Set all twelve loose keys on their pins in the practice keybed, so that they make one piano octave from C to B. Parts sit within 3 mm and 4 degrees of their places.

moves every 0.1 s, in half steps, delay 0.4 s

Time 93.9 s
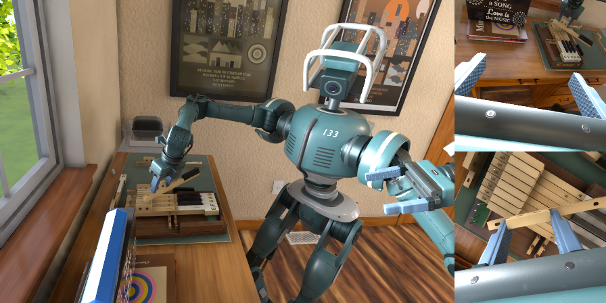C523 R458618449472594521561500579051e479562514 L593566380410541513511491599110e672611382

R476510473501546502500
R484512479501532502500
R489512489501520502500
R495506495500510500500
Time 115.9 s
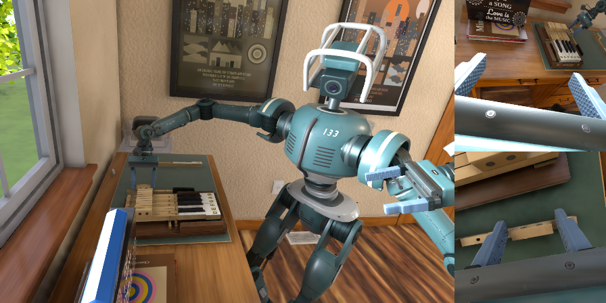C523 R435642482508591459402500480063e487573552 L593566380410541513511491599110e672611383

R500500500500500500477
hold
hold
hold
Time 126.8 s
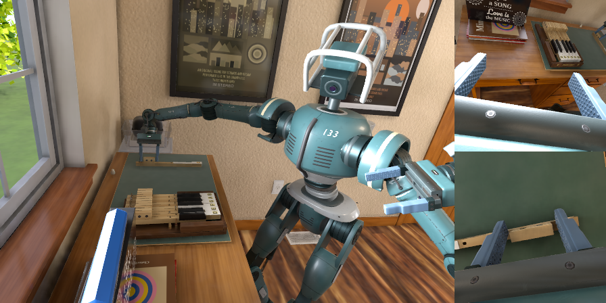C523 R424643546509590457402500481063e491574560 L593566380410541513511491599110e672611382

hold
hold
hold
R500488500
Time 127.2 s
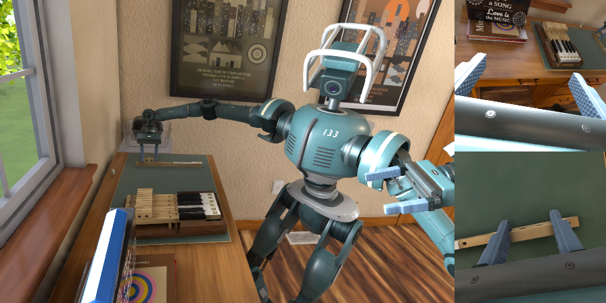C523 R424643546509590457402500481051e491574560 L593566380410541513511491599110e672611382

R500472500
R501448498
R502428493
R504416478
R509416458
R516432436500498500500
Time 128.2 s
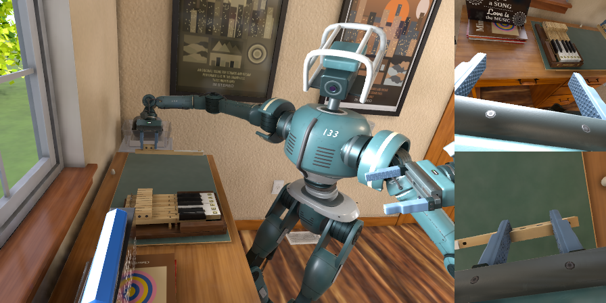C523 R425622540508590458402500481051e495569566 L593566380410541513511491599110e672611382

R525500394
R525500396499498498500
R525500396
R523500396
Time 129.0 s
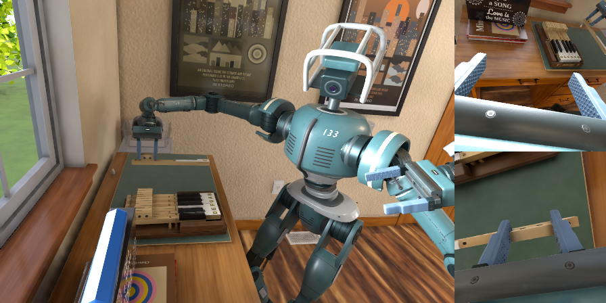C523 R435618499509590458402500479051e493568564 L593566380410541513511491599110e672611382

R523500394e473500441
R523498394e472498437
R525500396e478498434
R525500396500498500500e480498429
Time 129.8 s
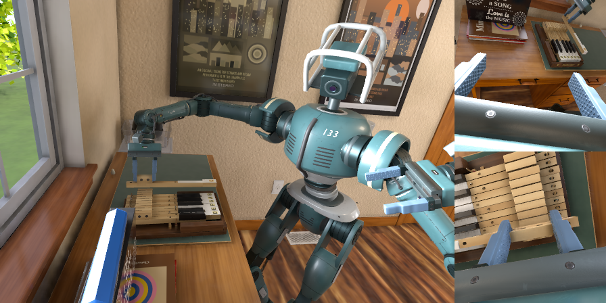C523 R445618455510590458402501479051e482567542 L593566380410541513511491599110e672611382

R516510429
R512512451
R507510471
R503504487
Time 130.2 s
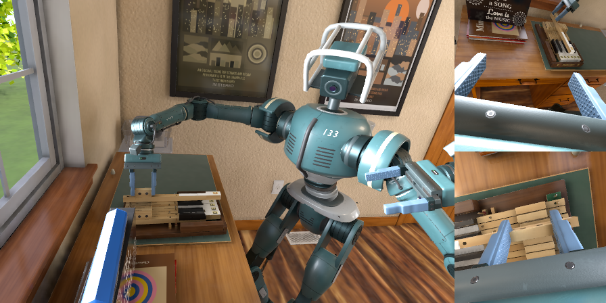C523 R449618434510590458403501478051e479567525 L593566380410541513511491599110e672611382

hold
hold
hold
R501506502500498500500
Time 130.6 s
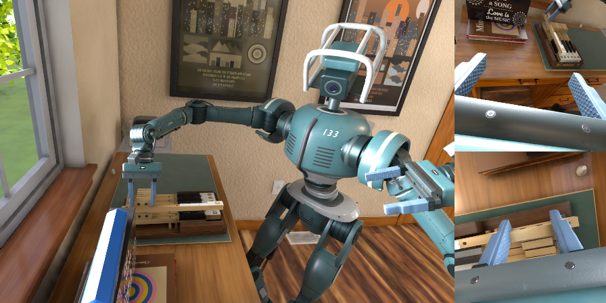C523 R452620425510590458402500478051e479568516 L593566380410541513511491599110e672611382

R499512504
R499520504
R499522504
R501524504
R501520502
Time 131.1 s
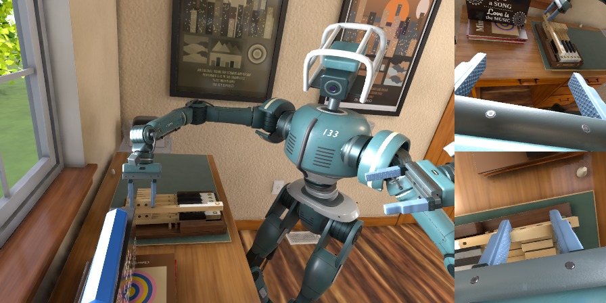C523 R452621425510590458403500477051e479568515 L593566380410541513511491599110e672611382

R500518500
R500518500
R500522500
R501524502
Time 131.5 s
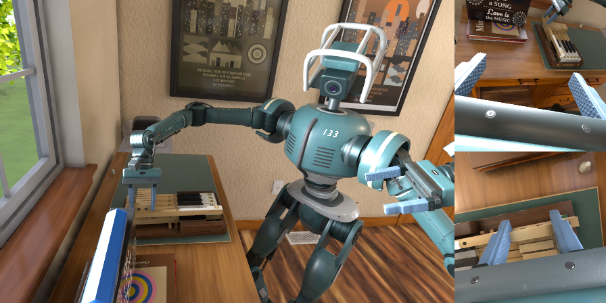C523 R451625425510590458403500477051e479570516 L593566380410541513511491599110e672611382

R501526502
R501524502
R500518500
R498510501
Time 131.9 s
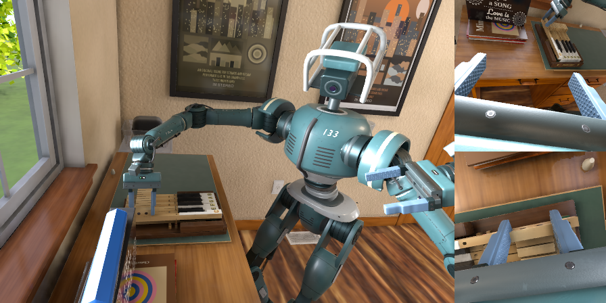C523 R451630425510590458403501477051e479572515 L593566380410541513511491599110e672611382

R498504501
R501502502
hold
hold
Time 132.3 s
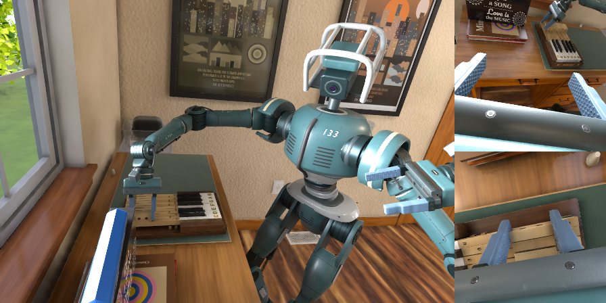C523 R451634425510590458403500477051e479574515 L593566380410541513511491599110e672611382

R501502502502500499512
hold
hold
hold
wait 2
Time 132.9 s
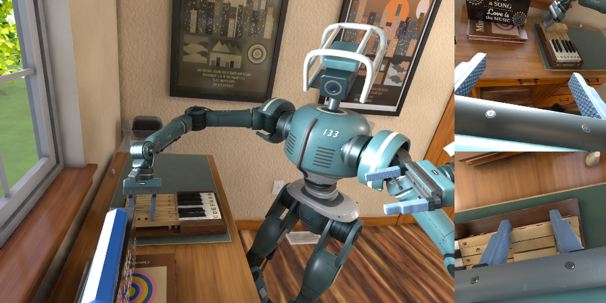C523 R451634425510590458403501478054e479574515 L593566380410541513511491599110e672611382

R499488498
R500474500
R501452502
R501434510500500500540
R501418525500500500540e496460532
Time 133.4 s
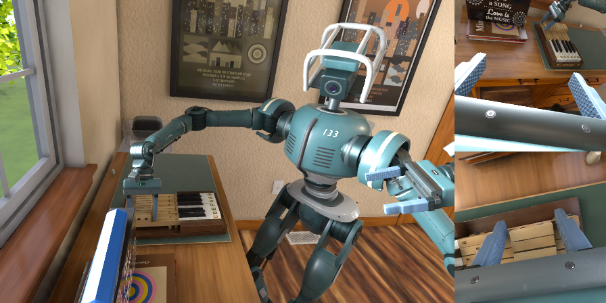C523 R451634425510590459403501478063e479574515 L593566380410541513511491599110e672611382

R503414543500500500540e501456548
R505418563500500500538
R506428575
R504446576
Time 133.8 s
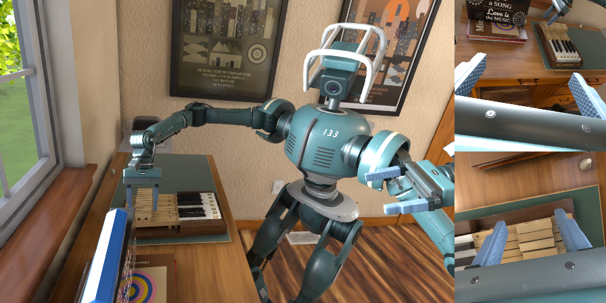C523 R452623427510590458403501478067e479570516 L593566380410541513511491599110e672611382

R503468565
R503486547
R504496528
R501500512
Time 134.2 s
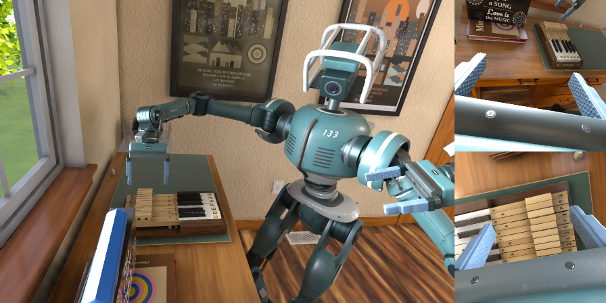C523 R452607440509590458403500478103e480563529 L593566380410541513511491599110e672611382

hold
hold
hold
hold
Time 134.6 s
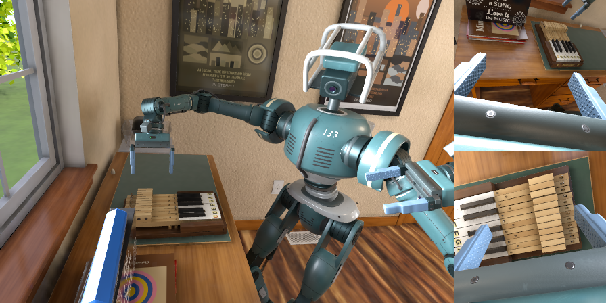C523 R453604449510590458403500478110e482562538 L593566380410541513511491599110e672611382

hold
hold
hold
hold
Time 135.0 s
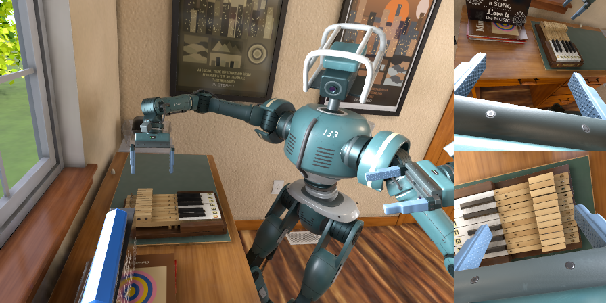C523 R453604449510590458403500477110e482562538 L593566380410541513511491599110e672611382

hold
hold
hold
hold
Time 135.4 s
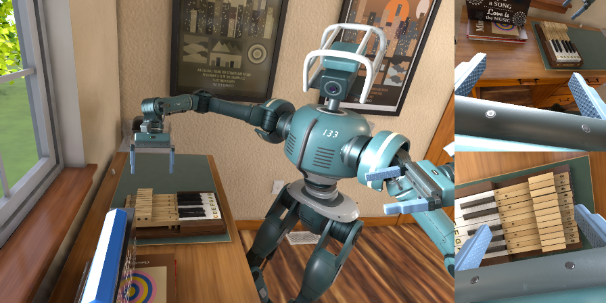C523 R453604449510590458403500477110e482562538 L593566380410541513511491599110e672611382

done
